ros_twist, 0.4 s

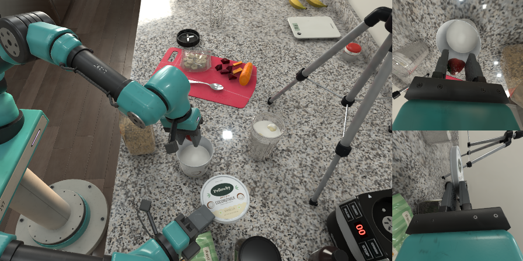R 852 -247 176, 71 70 -11, 8 7 99, 11. L 798 -26 157, 25 -8 -97, -93 25 -26, 37. Camera 841 -437 782, -3 57 -82, 100 6 0

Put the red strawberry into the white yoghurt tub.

right_twist: {linear: {x: 0.000, y: 0.000, z: 0.000}, angular: {x: 0.00, y: 0.00, z: 0.00}}
right_gripper: {position: 0.000}
left_twist: {linear: {x: 0.025, y: -0.008, z: -0.087}, angular: {x: 0.00, y: 0.00, z: 0.00}}
left_gripper: {position: 0.035}
